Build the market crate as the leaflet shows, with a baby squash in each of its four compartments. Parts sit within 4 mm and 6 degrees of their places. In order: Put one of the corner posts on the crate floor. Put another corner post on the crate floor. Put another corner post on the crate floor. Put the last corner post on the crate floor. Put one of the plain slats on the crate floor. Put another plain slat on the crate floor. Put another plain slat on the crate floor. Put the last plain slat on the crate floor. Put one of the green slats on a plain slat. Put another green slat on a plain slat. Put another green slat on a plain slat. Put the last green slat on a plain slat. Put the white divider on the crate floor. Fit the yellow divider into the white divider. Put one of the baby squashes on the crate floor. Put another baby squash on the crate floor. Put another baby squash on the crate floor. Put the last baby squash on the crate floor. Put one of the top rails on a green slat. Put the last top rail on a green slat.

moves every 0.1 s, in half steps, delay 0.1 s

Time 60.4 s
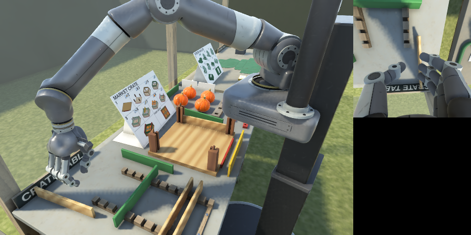C530 R413633380498600494458494410032t500471676i530527678m500526678r470526678e493514408

R477570476499490503500
R489556492
R497532499
R500512500
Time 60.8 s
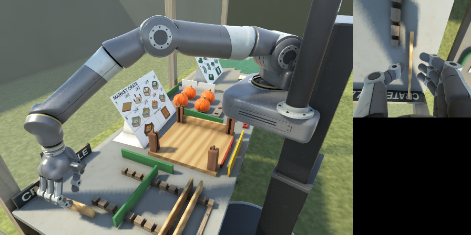C530 R408647375498600494464494407032t500471676i530527678m500526678r470526678e490527406

hold
hold
R501500502
hold
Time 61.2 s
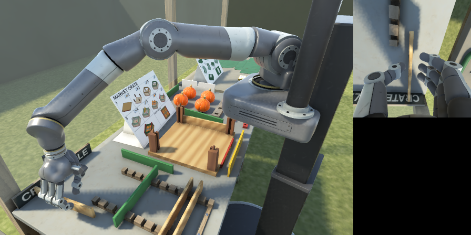C530 R408648375497600493464493407032t500471676i530527678m500526678r470526678e490527406

hold
hold
R502512504t500505500i500496500m500496500r500495500
R504526504
